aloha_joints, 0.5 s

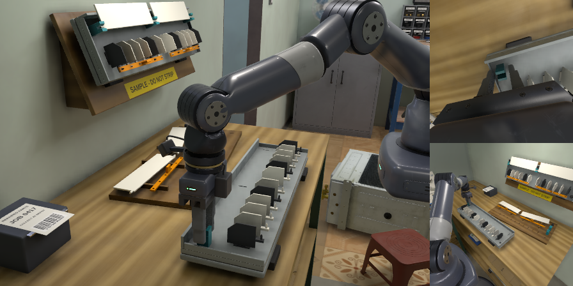R joints -50 74 32 0 74 50, 483 505 72, -1 0 -100, 0 -100 0, 33. Torso joints 530. Base. Camera 265 1096 467, 30 -89 -34, -94 -33 2
[-0.870, 1.289, 0.553, 0.006, 1.300, 0.871, 0.30, 0.530, 0.000, 0.000, 0.000]

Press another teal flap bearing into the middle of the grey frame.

[-0.814, 1.137, 0.687, 0.006, 1.317, 0.814, 0.30, 0.530, 0.000, 0.000, 0.000]
